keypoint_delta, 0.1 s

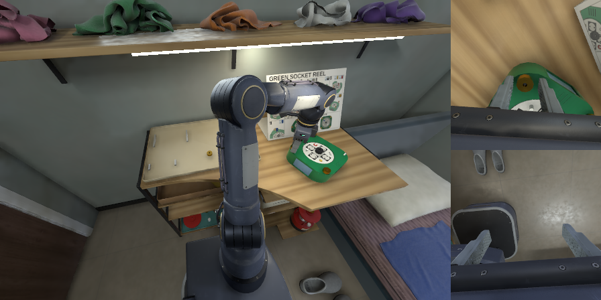R 420 467 -350, 0 100 0, 20 0 -98, 110. L 289 449 440, 1 100 0, 43 -1 90, 38. Base. Head 78 47. Camera 1308, 0 73 68, 100 0 0

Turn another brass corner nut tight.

R500500500 L500501500498500501500500500 B500500500 E500500
